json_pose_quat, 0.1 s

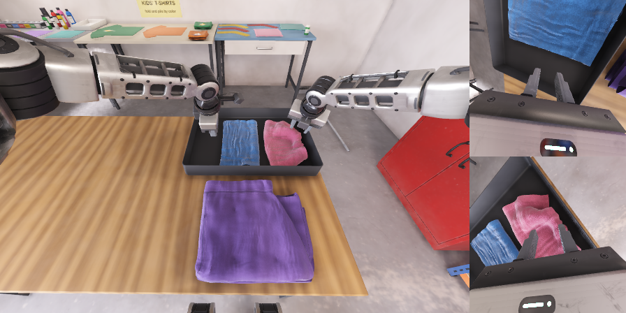R 634 -241 106, 44 -8 -90, -42 -90 -13, 42. L 587 72 140, 38 0 -93, -93 0 -38, 30. Base. Head 0 48. Camera 119 0 518, 67 0 -74, 0 -100 0
{"right": {"position": [0.634, -0.241, 0.106], "rotation": [0.012, -0.947, 0.227, -0.228], "gripper": 0.042}, "left": {"position": [0.587, 0.072, 0.140], "rotation": [0.135, -0.693, 0.696, -0.136], "gripper": 0.030}, "base": [0.000, 0.000, 0.000], "head": [0.001, 0.839]}

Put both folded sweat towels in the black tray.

{"right": {"position": [0.623, -0.235, 0.106], "rotation": [0.010, -0.936, 0.286, -0.203]}}
